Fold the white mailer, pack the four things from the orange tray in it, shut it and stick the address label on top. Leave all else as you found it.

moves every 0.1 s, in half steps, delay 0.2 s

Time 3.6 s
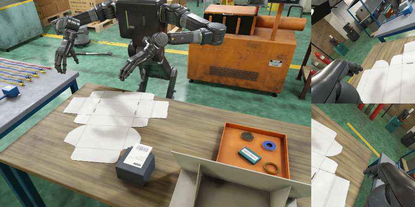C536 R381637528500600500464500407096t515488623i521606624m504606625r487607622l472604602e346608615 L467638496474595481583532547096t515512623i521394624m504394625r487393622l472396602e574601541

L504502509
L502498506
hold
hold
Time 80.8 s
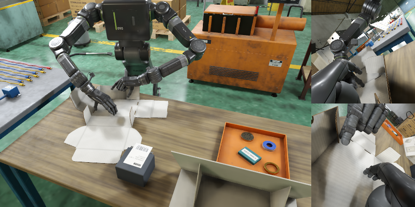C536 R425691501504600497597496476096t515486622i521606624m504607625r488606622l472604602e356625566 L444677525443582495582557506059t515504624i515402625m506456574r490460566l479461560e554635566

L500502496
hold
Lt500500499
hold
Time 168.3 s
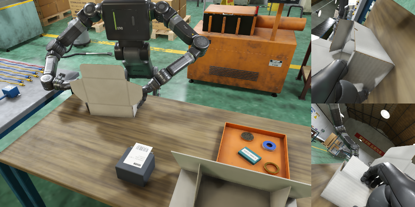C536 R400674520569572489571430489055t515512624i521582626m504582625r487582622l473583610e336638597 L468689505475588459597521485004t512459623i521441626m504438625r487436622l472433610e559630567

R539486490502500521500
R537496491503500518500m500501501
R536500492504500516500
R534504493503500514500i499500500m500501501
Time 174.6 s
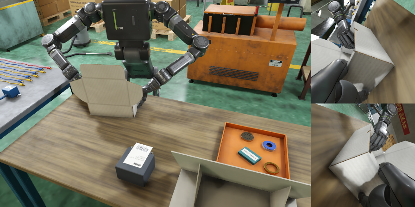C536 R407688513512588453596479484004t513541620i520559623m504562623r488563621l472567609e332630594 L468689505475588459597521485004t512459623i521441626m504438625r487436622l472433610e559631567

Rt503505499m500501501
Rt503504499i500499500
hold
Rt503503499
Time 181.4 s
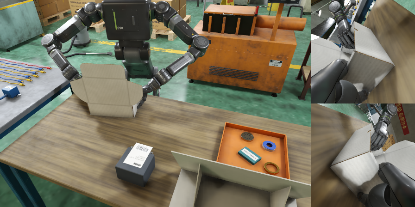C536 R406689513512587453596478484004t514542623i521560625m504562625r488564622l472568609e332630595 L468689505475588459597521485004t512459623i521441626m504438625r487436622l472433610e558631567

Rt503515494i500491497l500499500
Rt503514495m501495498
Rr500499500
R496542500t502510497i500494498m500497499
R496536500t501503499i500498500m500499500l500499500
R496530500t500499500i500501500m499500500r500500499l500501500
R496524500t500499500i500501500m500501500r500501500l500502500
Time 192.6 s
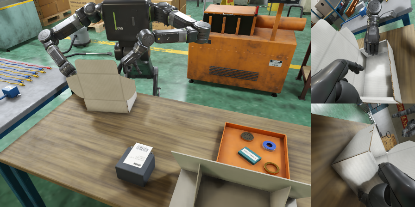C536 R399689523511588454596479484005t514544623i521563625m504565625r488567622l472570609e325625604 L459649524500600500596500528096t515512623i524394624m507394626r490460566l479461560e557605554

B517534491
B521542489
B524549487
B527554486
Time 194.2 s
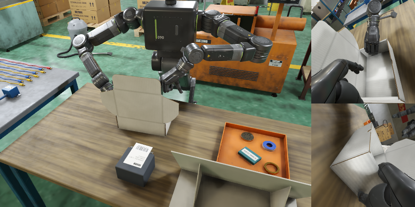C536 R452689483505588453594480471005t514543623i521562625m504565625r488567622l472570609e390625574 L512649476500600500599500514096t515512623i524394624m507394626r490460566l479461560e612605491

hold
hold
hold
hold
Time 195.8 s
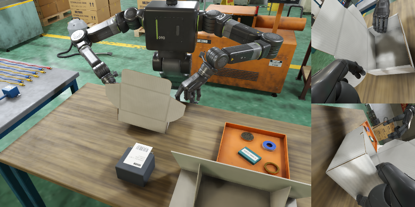C536 R454672488501592461593485467027t514531624i521572625m503573625r487575622l472579609e386617575 L537650459500600500596500528076t515502625i524411626m506410625r490460566l479461560e628604503

R493424526524518501500t501495500i499500500m500502500r500501499l501501500 L583512438499484498500t500499500i500501500m500502500
R481426532520528496500i500495500m501497500r500497499l500497500 L582516441499486498500t500493501i500505500m500504500r500499498l500499498
R473430535519534492500r500497500l500496500 L578516442498486501500t499500500i501500500m500499500r500499500l501500500
R471430535519534492500m500498500l500496500 L577516440500486500500t500495500i500501500m500501500
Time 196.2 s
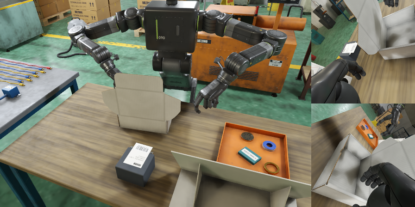C536 R452657494497597478588492452049t515515624i521579625m504580625r488580621l473585609e385609576 L555653446500600500592500538065t515495625i523414626m506415625r490460565l478461559e633603508

R472432537519534492500 L579516440499486498500t500501499i500497500m500497500l500500501
R473432535519534492500 L578516438499486498500r500500501
R472430533519534492500 L578518438500486500500e497498497
R474436532517532495500 L577520440500486500500
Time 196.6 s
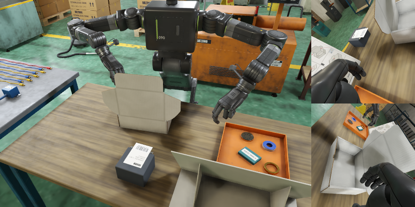C536 R446642502498600492572496431047t515516624i521578625m504578625r488578622l473581609e383602584 L572656433500600500588500547065t515493625i524413625m506413625r490459566l478461559e633605509

R483460522512520497500 L577522440497486499500
R493484509 L572532445499488498500
R498498501 L559554454499490498500
R499500498500500500500 L538568467500492500500
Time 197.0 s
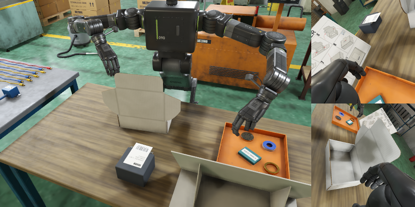C536 R442633507500600500561500421047t515516624i521578625m504578625r488578622l473581609e382599587 L588662421500600501583500556066t515494624i524413625m506412625r490460566l478461559e630606506

R500500500 L519550484
L507518495497498499500
hold
hold
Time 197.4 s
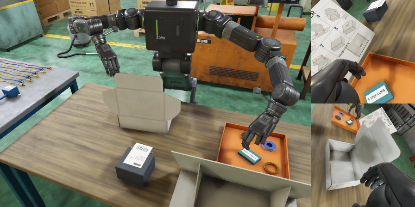C536 R442633506500600500561500421047t515516624i521578625m504578625r488578622l473581609e382599587 L594672416500600500581500559066t515494624i524413625m506412625r490460566l478461559e627611503

hold
hold
R498498501
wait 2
R499498503
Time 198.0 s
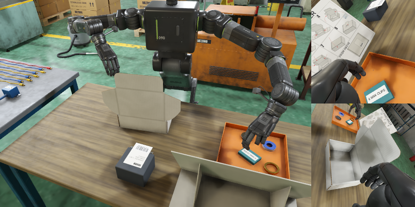C536 R442633507500600500561500421047t515516624i521578625m504578625r488578622l473581609e382599587 L594672417500600500581500559066t515494624i524413625m506412625r490460566l478461559e627611503

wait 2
L500526500
L500554500
L499566503
L500560500
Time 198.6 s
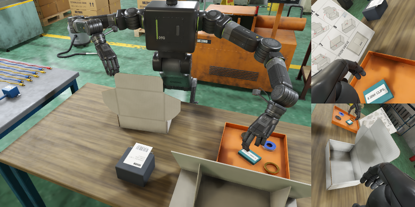C536 R442633507500600500561500421047t515516624i521578625m504578625r488578622l473581609e382599587 L594677417500600500581500559066t515494624i524413625m506412625r490460566l478461559e625613503

L500548500
L499534503
L499522503
L501514502
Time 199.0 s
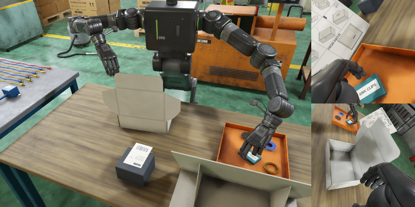C536 R442633507500600500561500421047t515516624i521578625m504578625r488578622l473581609e382599587 L594688416500600500581500559066t515494624i524413625m506412625r490460566l478461559e622619502

L500506500
hold
hold
Lt500496500i500502500m500503500
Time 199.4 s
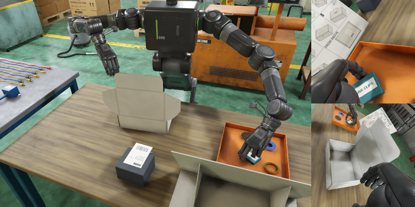C536 R442633507500600500561500421047t515516624i521578625m504578625r488578622l473581609e382599587 L594690416500600500581500559066t515494624i524413625m507413625r490460566l478461559e621620501

Lt500494500i500505500m500505500
L501502502
Lt500494500i500505500m500505500
Lt500495500i500505500m500505500
Lt500495500i500505500m500505500
Lt500495500i500505500m500505500
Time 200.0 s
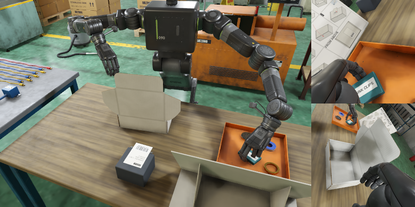C536 R442633507500600500561500421047t515516624i521578625m504578625r488578622l473581609e382599587 L594690416500600500581500559057t515490624i524417625m506418625r490460566l478461559e621620501

Lt500495500i500505500m500505500
Lt500495500i500505500m500501500
Lt500500501i500505500m500499500
Li500505500
Lt500493499i499503499m500503499r500500499
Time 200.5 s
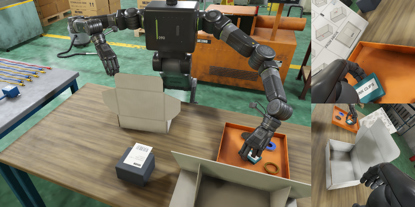C536 R442633507500600500561500421047t515516624i521578625m504578625r488578622l473581609e382599587 L594690416500600500581500559050t515488625i524424626m507422625r490460566l478461559e621620501

Lt501486498i499505499m500507499r500500497l501500498
Lt501480497i499508499m500509498
L501498502i499508499r500500497l501499497
L501476502t501481497i499510498m499509498r500500497e511482500
L498446501l501500498
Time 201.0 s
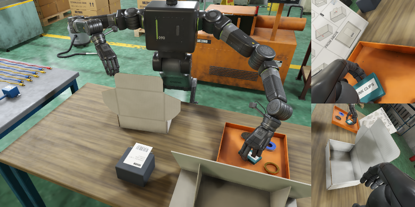C536 R442633507500600500561500421047t515516624i521578625m504578625r488578622l473581609e382599587 L594690417500600500581500559047t515486624i524424625m507424625r490460563l479460557e621620502

L500412500r500500497l500500498
L496396506
L483394518500504500500r500499497l500500498
L465404531500506500500
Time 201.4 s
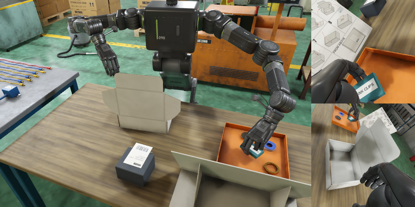C536 R442633507500600500561500421047t515516624i521578625m504578625r488578622l473581609e382599587 L593672417500600500581500559047t515486624i523424625m506424625r490460560l479460554e626612503

L445432550500508500500r500499497l500499498e532464521
L429460565503510501500
L420476574503512501500
L419480572500514500500r500499499l500499499
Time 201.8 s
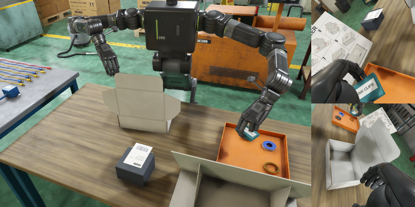C536 R442633507500600500561500421047t515516624i521578625m504578625r488578622l473581609e382599587 L583660426500600500584500554047t515486624i523424625m506424625r490459557l478459552e633605508

L419484572500514500500
L417484573501512502500
L420484574501512502500
L418484574501512502500
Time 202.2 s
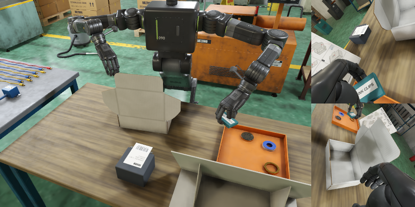C536 R442633507500600500561500421047t515516624i521578625m504578625r488578622l473581609e382599587 L566657441500600500589500546047t515486624i523424625m506424625r490458556l478458551e635604511

L418484574500512500500e492496490
L418484574502514499500e484492481
L418486570502514499500
L413488568501514502500
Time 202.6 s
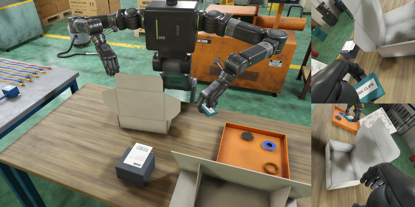C536 R442633507500600500561500421047t515516624i521578625m504578625r488578622l473581609e382598587 L548654456501600500593500538047t515486624i523424625m506424625r490458556l478458551e634603509

L410494560501514502500
L406500549500514500500
L400506541500514500500
L398508535501514502500e420516446
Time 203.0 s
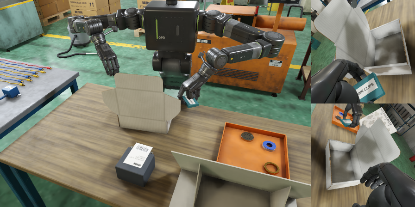C536 R442633507500600500561500421047t515516624i521578625m504578625r488578622l473581609e382599587 L529653469500600500596500528047t515486624i523424625m506424625r490458556l478458551e625605501

L398512531501514502500e417512450
L397512529500514500500
L396512531500514500500
L398512531500512500500
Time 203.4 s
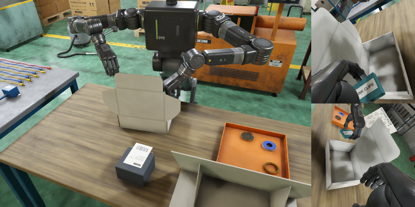C536 R442633507500600500561500421047t515516624i521578625m504578625r488578622l473581609e382599587 L507656475500600500598500518047t515486624i523424625m506424625r490458556l478458551e608608489

L398514531499514503500
L401516532499514503500
L410530528499512503500
L423548523498510501500e421524498
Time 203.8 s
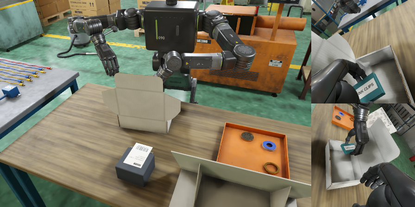C536 R442633507500600500561500421047t515516624i521578625m504578625r488578622l473581609e382599587 L485659481500600500600500508047t515486624i523424625m506424625r490458556l478458551e587612483

L452568515500506500500e448532506
L480580508e475540512
L495590504499502503500e489546515
L503586501
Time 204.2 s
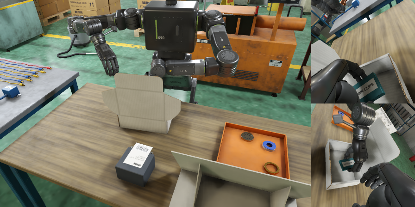C536 R441633507500600500561500421047t515516624i521578625m504578625r488578622l473581609e382598587 L473673484501600501600499503047t515486624i523424625m506424625r490458556l478458551e575619484

L503566501
L502544499
L503528501
L503518501
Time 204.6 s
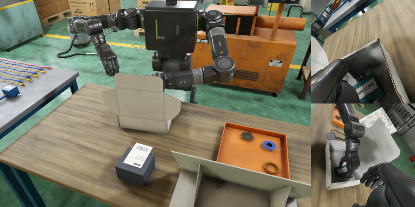C536 R442633507500600500561500421047t515516624i521578625m504578625r488578622l473581609e382599587 L473688484500600500600500502047t515486624i523424625m506424625r490458556l478458551e574627487

L503508501
L502504499
hold
hold
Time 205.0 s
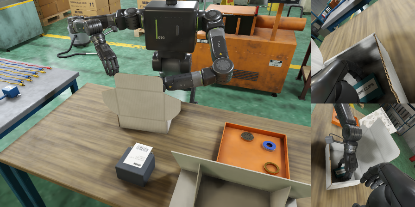C536 R442633507500600500561500421047t515516624i521578625m504578625r488578622l473581609e382599587 L473690485500600500600500502047t515486624i523424625m506424625r490458556l478458551e574628488

hold
Rt500499500i500501500 Lt500481497i500509499m500509498r499499500
Rt500493502i501508502m500505501r500494498l500498500
Rt500483501i502517501m501514501r501477487l502483497
Rt500477499i502523499m502523500r502466468l505464483
Rt500480497m502522499r502472455l506462461
Ri501510498m502515499r502486463l504479456
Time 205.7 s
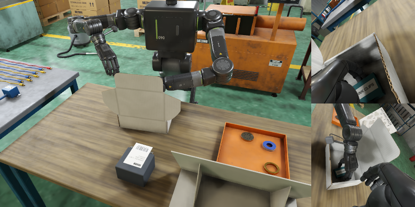C536 R442633507500600500561500421070t515504626i522591627m504587627r488561613l474569608e382599587 L473690484500600500600500502047t515486624i524424625m506424625r489457556l478458551e573628488

Ri501504499l501495471
Rr500499495
Rt500499500r500500498l500501497
Rr500500498
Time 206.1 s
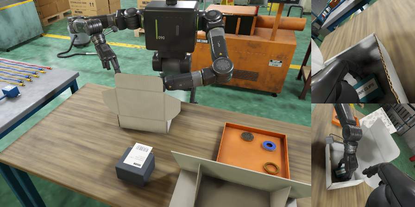C536 R442633507500600500561500421096t515488623i524605625m507606626r490540570l479539562e382599587 L473690484500600500600500502047t515486624i524424625m506424625r489457556l478458551e573628488

Rl500500499
Rr500500498
hold
hold
Rr500501499
hold
L502498499
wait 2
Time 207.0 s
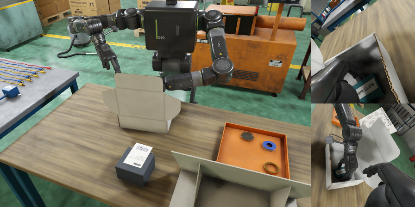C536 R442633507500600500561500421096t515488623i524606624m507607626r490540566l479539560e382599587 L473690484500600500600500502047t515486624i524424625m506424625r489457556l478458551e573628488

hold
L503498501t500485498i499507499m500507498
L503500501t500494500i500503500m500503500
Lt500501500i500499500m500499500
Lt500501500i500499500m500499500
Lt500502500i500498500m500498500
Lt500502500i500498500m500498500
Lt500505500i500494500m500494500r500500501l500500501
Lt501511500i500486500m500487500r500501502l501502503
Lt501513500i499485500m500486500r500502506l501503504
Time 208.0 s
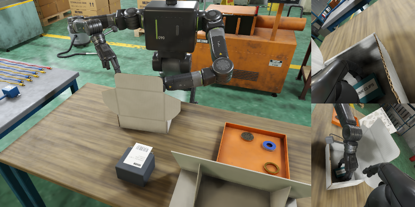C536 R442633507500600500561500421096t515488623i524606624m507607626r490540566l479539560e382599587 L472690484500600500600500502052t514488624i524422626m507421625r489457556l478458551e573628488

L503500501i499488499m499488500r500501504l500501504
Lt500500499i500498500m499492500l500500503
L503498501t500496500i500503500r501502503l500500503
L503492501i500505500r501502504
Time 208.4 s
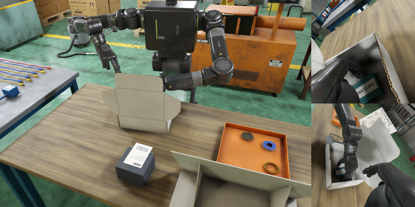C536 R442633507500600500561500421096t515488623i524606624m507607626r490540566l479539560e382599587 L473690484500600500600500502079t515501624i523405625m506408625r490459561l478460556e574628488

L500462500i500503500m501500500r500501503
L500430500t500499500m501504500r500499502l501500502
L501414502m500505500
L503414501m500504500
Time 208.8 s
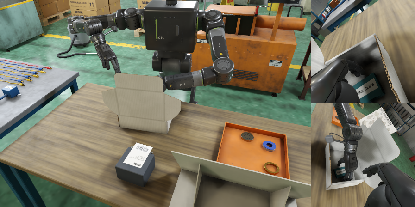C536 R442633507500600500561500421096t515488623i524606624m507607626r490540566l479539560e382599587 L473683484500600500600500502074t515497624i524410625m506406625r490460565l478461559e574625486

L503412501
L506416500m500501500e503452486
L541436490500498500500
L582462478500494500500
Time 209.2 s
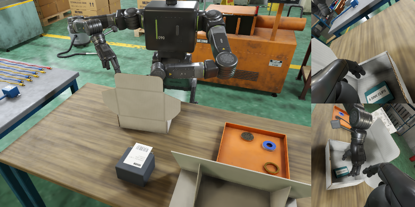C536 R442633507500600500561500421096t515488623i524606624m507607626r490540566l479539560e382598587 L473668484500600500600500502071t515496624i524410625m506409625r490460566l479460560e575616483

L605478472502494499500
L609480471502494499500
L607480472500494500500
L607480472499494498500e596478528
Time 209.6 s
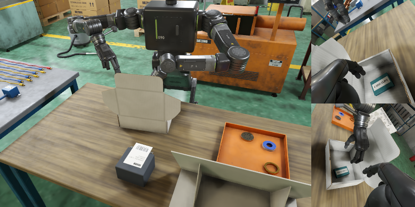C536 R442633507500600500561500421096t515488623i524606624m507607626r490540566l479539560e382598587 L489660480500600500600500506071t515496624i524410625m506410625r490460566l479460560e594612485

L605480472501494497500e593472533
L606478470502494499500
L606478470500494500500
L606484470500494500500
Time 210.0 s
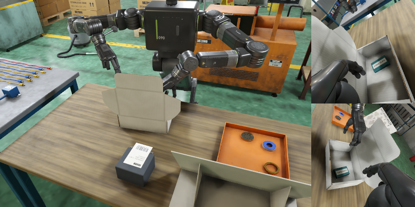C536 R442633507500600500561500421096t515488623i524606624m507607626r490540566l479539560e382599588 L512656474500600500599500511071t515496624i524410625m506410625r490460566l479460560e614608493

L605488466500494500500
L602494463502494499500
L602500459501494497500
L603506456499494498500
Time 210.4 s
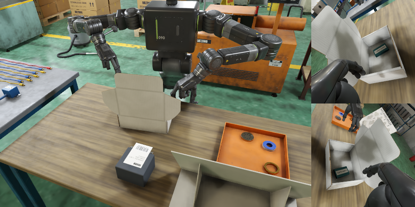C536 R442633507500600500561500421096t515488623i524606624m507607626r490540566l479539560e382599588 L534652467499600500599501515071t515496624i524410625m506410625r490460566l479460560e629605504

L600510455500494500500
L600512455500494500500e529488534
L600510453500494500500e525486531
L601510452500494500500
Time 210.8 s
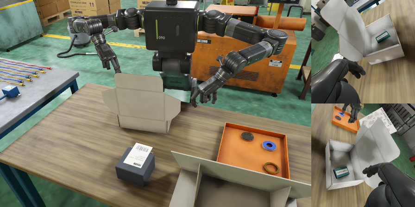C536 R442633507500600500561500421096t515488623i524606624m507607626r490540566l479539560e382599588 L556654458500600500598500519071t515496624i524410625m506410625r490460566l479460560e637603513

L600512455501494497500
L600512455499494498500
L600510453500494500500
L600510455500494500500
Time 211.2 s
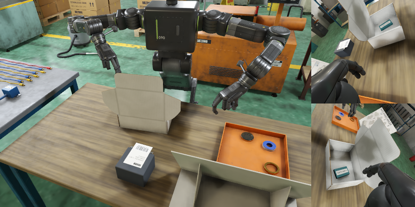C536 R442633507500600500561500421096t515488623i524606624m507607626r490540566l479539560e382599588 L577657449500600500597500523071t515496624i524410625m506410625r490460566l479460560e641602518

L598510454499494498500
L598510454499494498500
L597514456499494498500
L595522457499494498500e476506469
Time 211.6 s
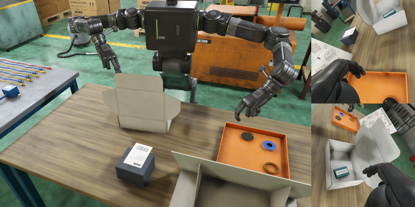C536 R442633507500600500561500421096t515488623i524606624m507607626r490540566l479539560e382599588 L599659439500600500596500528071t515496624i524410625m506410625r490460566l479460560e640604516

L580546463
L556566473499496498500
L529554486
L511522495
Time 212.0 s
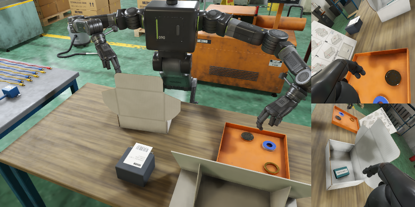C536 R442633507500600500561500421096t515488623i524606624m507607626r490540566l479539560e382598588 L617667431500600500595500531071t515496624i524410625m506410625r490460566l479460560e633607509

hold
hold
hold
hold
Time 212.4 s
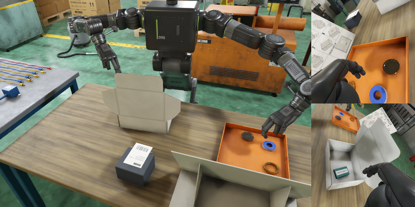C536 R442633507500600500561500421096t515488623i524606624m507607626r490540566l479539560e382598588 L620672430500600500595500532071t515496624i524410625m506410625r490460566l479460560e632609508

hold
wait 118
L500526500
L500556500
L500566500
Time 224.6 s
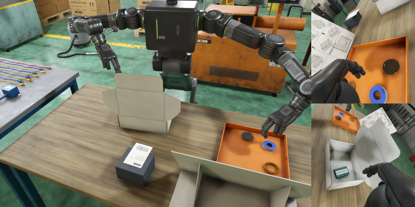C536 R442633507500600500561500421096t515488623i524606624m507607626r490540566l479539560e382598588 L620672430500600500595500532071t515496624i524410625m506410625r490460566l479460560e632610508

L500558500
L498546501
L498534501
R499498503 L499524503
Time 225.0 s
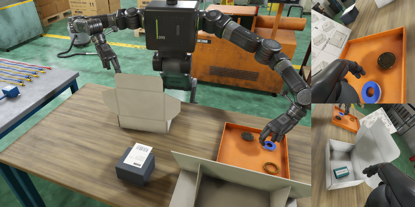C536 R442633507500600500561500421096t515488623i524606624m507607626r490540566l479539560e382598588 L620685430500600500595500532071t515496624i524410625m506410625r490460566l479460560e626616505

L499514503
L500506500
hold
hold
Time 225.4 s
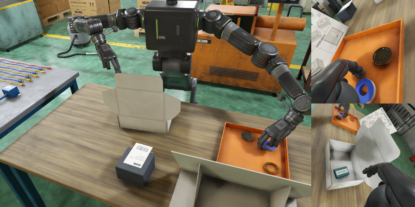C536 R442633507500600500561500421096t515488623i524606624m507607626r490540566l479539560e382598588 L620690430500600500595500532071t515496624i524410625m506410625r490460566l479460560e624618504

Lm500500501
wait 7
Lt500497500i500502500m500502500
Lt500494500i500505500m500505500
hold
Lt500494500i500505500m500505500
